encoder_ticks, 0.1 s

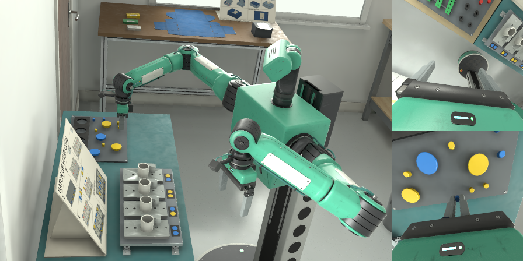R joints 101 88 -107 109 -91 85 -140, 458 -537 39, 0 0 -100, -33 -94 0, 11. L joints 128 65 -95 106 -66 113 -135, 474 379 337, 0 0 -100, 0 -100 0, 110. Torso joints 588. Camera 1174 1302 1228, -44 -74 -51, -89 45 12
3200,3049,834,3286,1009,3010,455,11,3499,2789,964,3252,1298,3333,511,110,588

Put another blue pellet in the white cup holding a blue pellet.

3222,3023,854,3310,1028,3050,503,0,3495,2792,962,3257,1294,3328,511,110,593
